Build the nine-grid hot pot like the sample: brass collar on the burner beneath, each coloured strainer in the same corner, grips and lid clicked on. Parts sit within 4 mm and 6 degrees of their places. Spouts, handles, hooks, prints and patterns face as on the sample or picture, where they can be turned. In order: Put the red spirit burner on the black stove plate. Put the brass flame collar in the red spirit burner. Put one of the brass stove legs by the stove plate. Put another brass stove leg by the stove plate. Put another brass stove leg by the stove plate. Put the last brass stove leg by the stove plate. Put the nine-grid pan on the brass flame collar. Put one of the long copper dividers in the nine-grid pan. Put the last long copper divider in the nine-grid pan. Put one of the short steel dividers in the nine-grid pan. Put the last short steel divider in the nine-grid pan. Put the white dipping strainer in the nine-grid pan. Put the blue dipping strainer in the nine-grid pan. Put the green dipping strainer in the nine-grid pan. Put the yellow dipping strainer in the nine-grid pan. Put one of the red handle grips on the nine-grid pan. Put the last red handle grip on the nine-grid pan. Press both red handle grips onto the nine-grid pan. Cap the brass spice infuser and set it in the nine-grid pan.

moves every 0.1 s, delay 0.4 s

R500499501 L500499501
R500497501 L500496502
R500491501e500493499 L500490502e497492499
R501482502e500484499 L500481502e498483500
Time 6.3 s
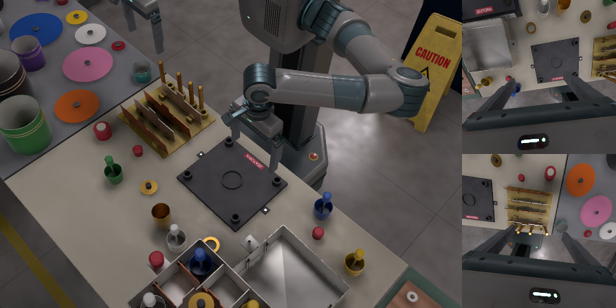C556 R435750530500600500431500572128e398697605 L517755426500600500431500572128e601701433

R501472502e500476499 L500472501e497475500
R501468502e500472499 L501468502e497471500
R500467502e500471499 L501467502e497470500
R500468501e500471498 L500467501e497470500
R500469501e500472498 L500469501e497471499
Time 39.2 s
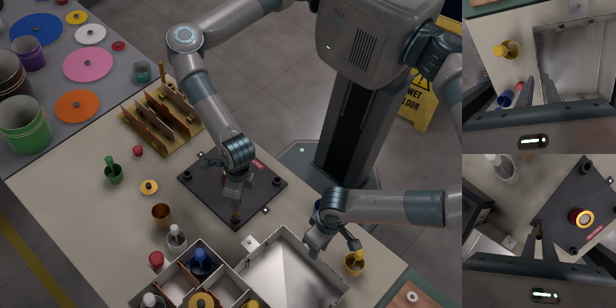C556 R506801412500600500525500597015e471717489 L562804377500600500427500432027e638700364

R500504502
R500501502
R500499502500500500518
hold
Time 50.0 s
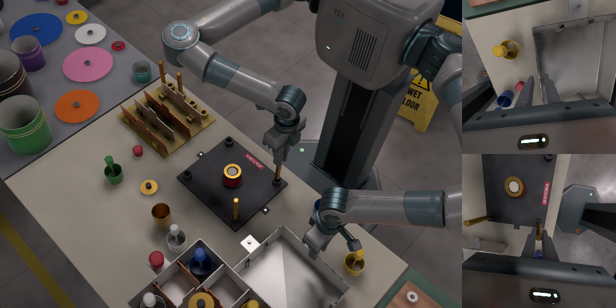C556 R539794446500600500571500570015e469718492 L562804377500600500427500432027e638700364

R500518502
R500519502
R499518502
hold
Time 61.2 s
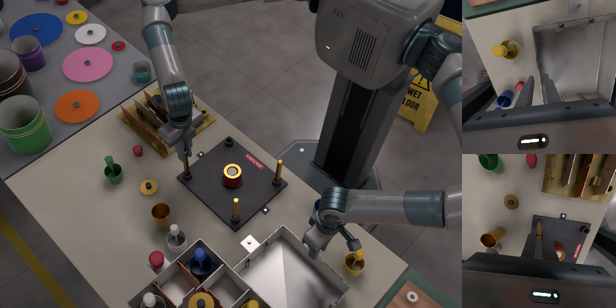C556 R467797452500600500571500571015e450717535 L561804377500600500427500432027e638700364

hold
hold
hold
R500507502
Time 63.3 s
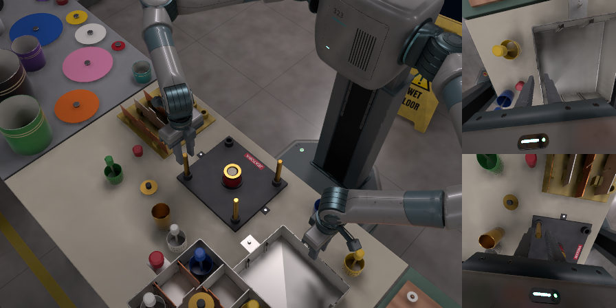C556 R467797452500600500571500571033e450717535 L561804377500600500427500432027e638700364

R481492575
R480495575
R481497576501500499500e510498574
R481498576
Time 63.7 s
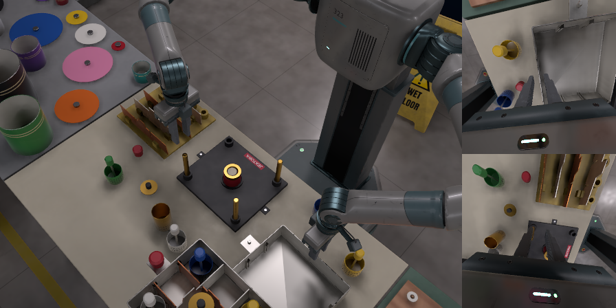C556 R463785465499600499571501571033e448710549 L562804377500600500426500432027e638700364

R481499576
R481500576
R481502576
R481502576
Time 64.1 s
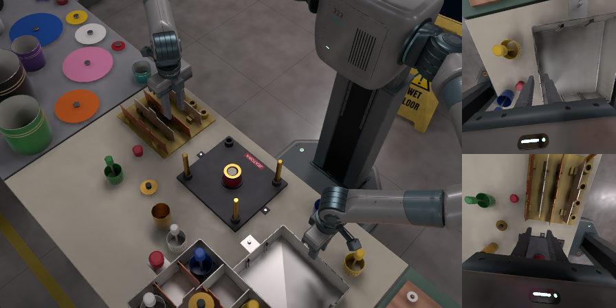C556 R457783487499600499571501570040e449710573 L561804378500600500427500432027e638700364

R481504576
R481505576
R481507575
R482508572
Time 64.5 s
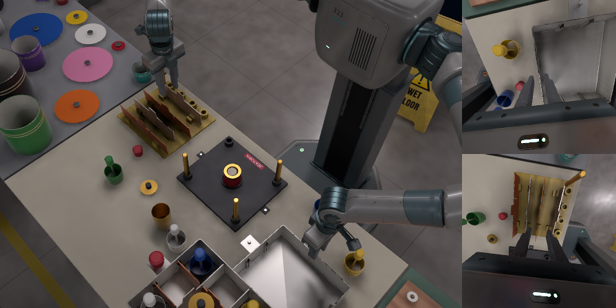C556 R451783511500600499571500571040e455710596 L561804378500600500427500432027e638700364

R485509562
R489508549
R493505532
R496502518
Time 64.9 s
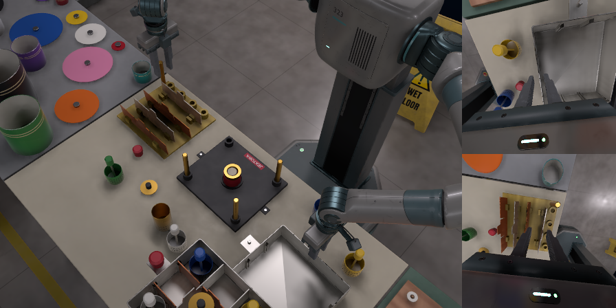C556 R444785534501600499571500571040e466711616 L561804378500600500427500432027e638700364

hold
hold
hold
hold
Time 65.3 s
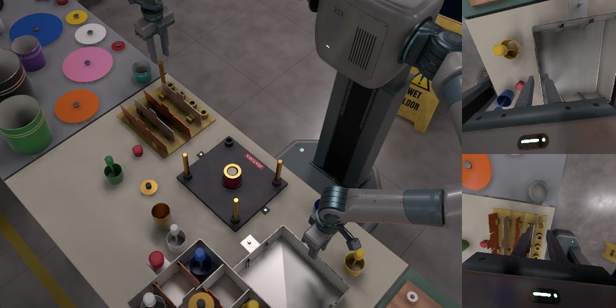C556 R440788551501600499571500571040e475711628 L561804378500600500427500432027e638700364

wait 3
R502499499
hold
R502499499
hold
hold
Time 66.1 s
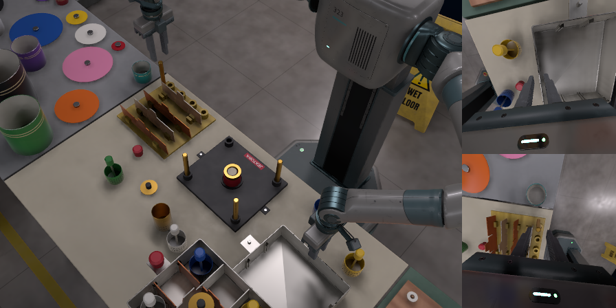C556 R439788553500600500571500571040e476711629 L561804378500600500426500432027e637700364

R501506499
R501514499
R501525499
R501531499500500501500
R501531500
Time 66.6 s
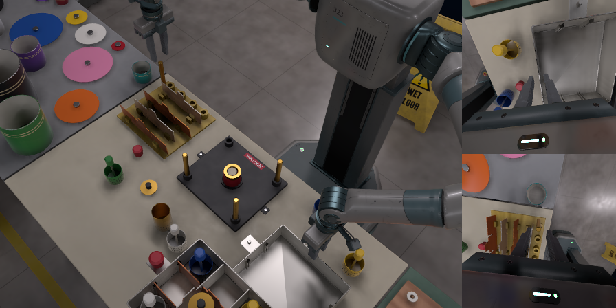C556 R439788552500600500571500571040e476711629 L561804378500600500427500432027e638700364

R501527500
R501520501
R501513500
hold
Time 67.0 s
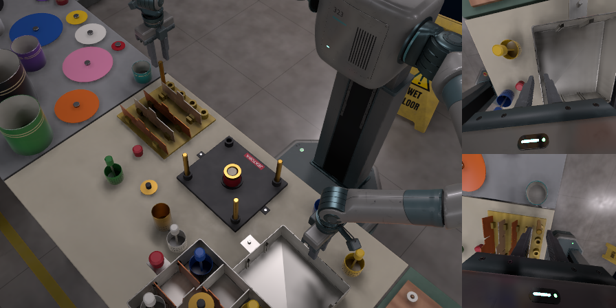C556 R439796552500600500571500571040e475711628 L561804378500600500427500432027e638700364

hold
hold
R502499500500500500467
hold
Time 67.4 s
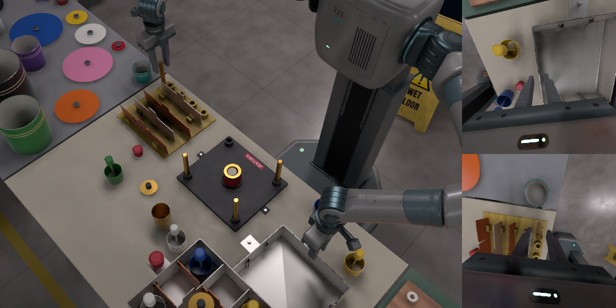C556 R439802552500600500571500571040e474712627 L561804378500600500427500432027e638700364

hold
R501499500
hold
hold
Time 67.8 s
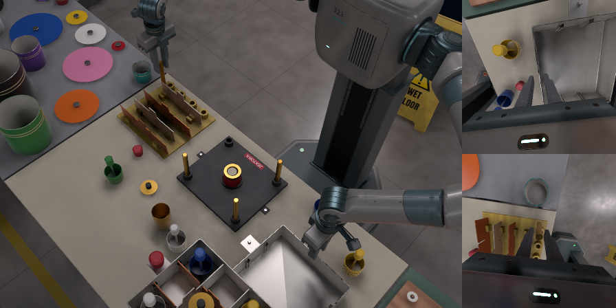C556 R439803552500600500571500571015e474712627 L561804378500600500427500432027e638700364

R501490500
R502479500
R505462496
R510450490
R522448477
R534454464
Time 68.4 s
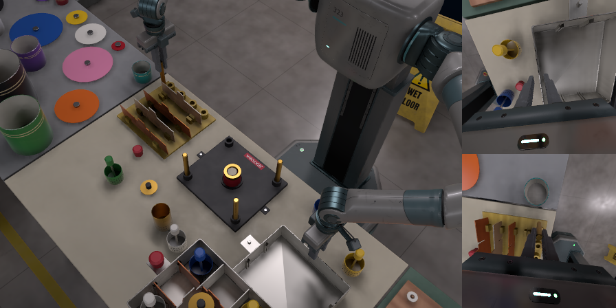C556 R439802552500600500571500571015e474712627 L561804378500600500427500432027e638700364

R543463454
R548471448e472496464 Le499501501
R551480446
R553489445
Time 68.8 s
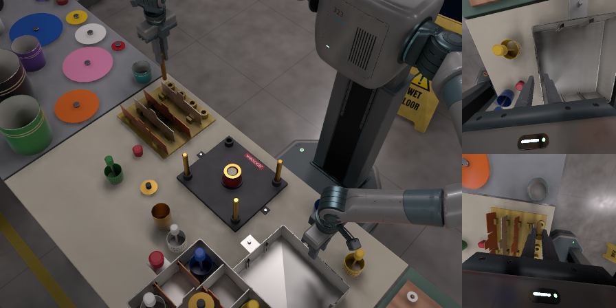C556 R443788548500600500571500570015e474711627 L561804378500600500427500432027e638700364

R555497443
R554506444
R553512444
R553516444e469504424
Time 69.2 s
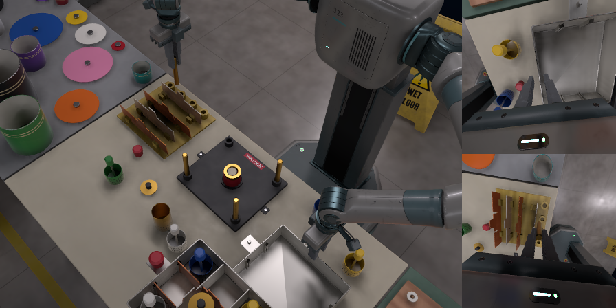C556 R457780532499600500571500570015e467711619 L561804378500600500427500432027e638700364

R553518445e473505420
R553520445
R552521446
R550521447
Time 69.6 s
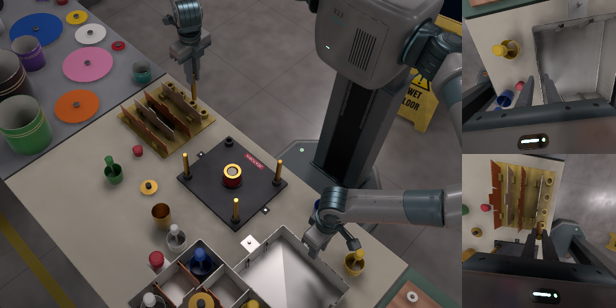C556 R473782515499600501571500570015e457710600 L561804378500600500427500432027e638700364

R545519453
R538516461
R527511473
R516506484
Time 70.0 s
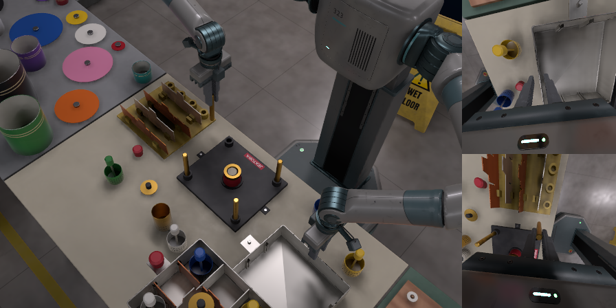C556 R488788498499600501571500570015e449712575 L561804378500600500427500432027e638700364

R508503493
hold
hold
hold
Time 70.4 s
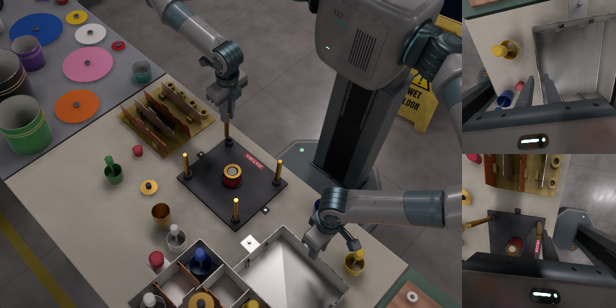C556 R499793486499600501571500571015e448717553 L561804377500600500426500432027e638700364

hold
hold
hold
R500499502
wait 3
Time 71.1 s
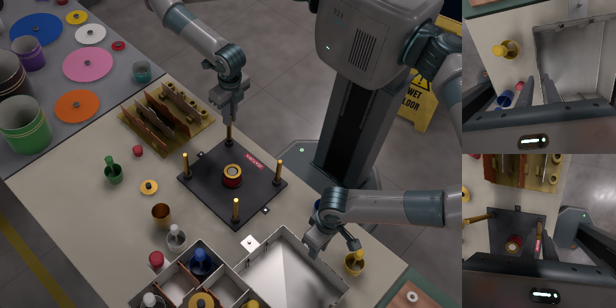C556 R501794484500600500571500571015e448718550 L561804377500600500427500432027e638700364

R500499501
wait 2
R501504501e500500499
R501509501
R501514501
R501516501
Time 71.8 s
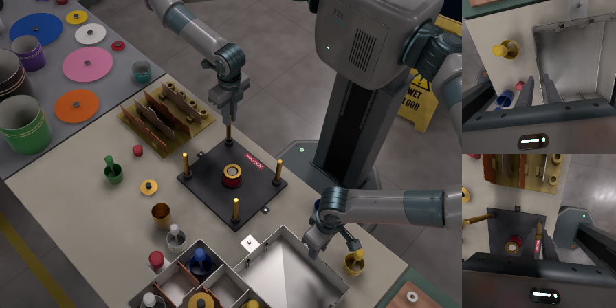C556 R500794485500600500571500571015e448718550 L561804377500600500427500432027e638700364

R501518502
R500518501
R500518501
R500517501
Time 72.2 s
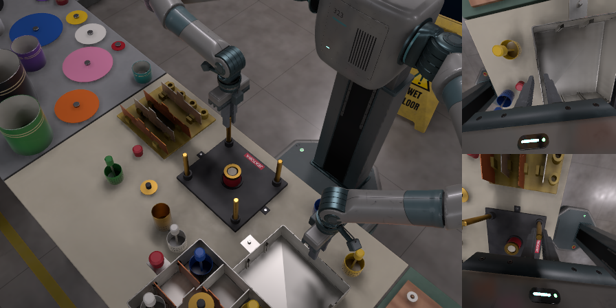C556 R500797485500600500571500571015e448719550 L561804377500600500427500432027e638700364

R500512501
hold
hold
hold
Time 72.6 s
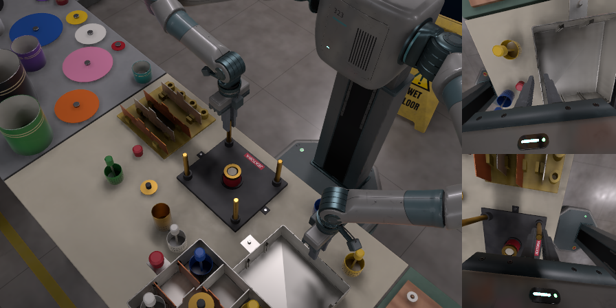C556 R500802485500600500571500571015e448722550 L562804377500600500427500432027e638700364

hold
R500510502
hold
R500507502
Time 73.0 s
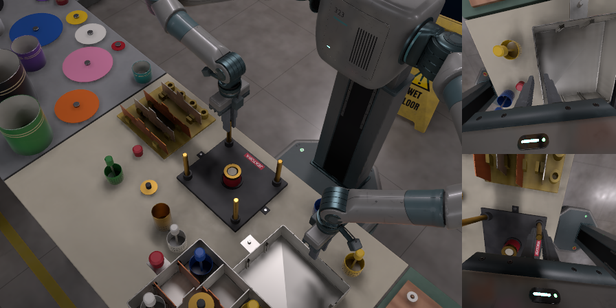C556 R501802485500600500571500571015e448723550 L562804378500600500427500432027e637700364

R500504501
R500501501
R500500501500500500518
R500499501
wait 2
R501497501
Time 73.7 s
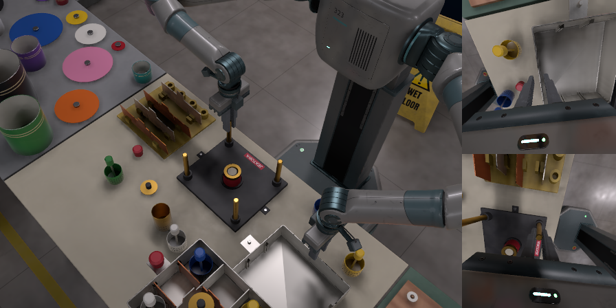C556 R501802485500600500571500571015e448723550 L562804377500600500427500432027e637700364

R501491501
R500482501
R498468501e499479500
R493457502501500500500e498469503
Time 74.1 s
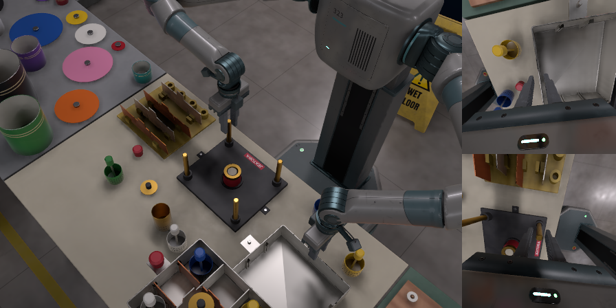C556 R500802485500600500571500571033e448723550 L561804377500600500427500432027e638700364

R478458504
R460466506501500499500 L501500501
R445480508 L500505501
R436492510501500498487 L499512501
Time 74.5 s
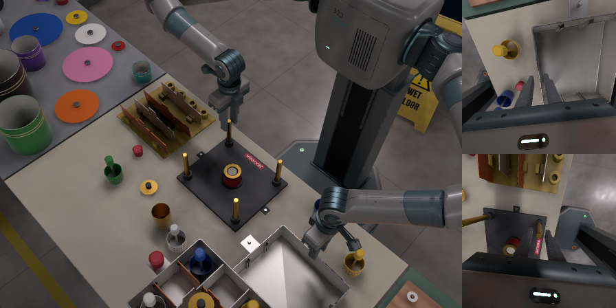C556 R500798485500600500571500571033e448720550 L561804377500600500427500432027e638700364

R433501511 L499521501
R432506511501500499500 L499527500
R432509511502500499500 L500531500e489517499
R432511511 L501532500e488516500
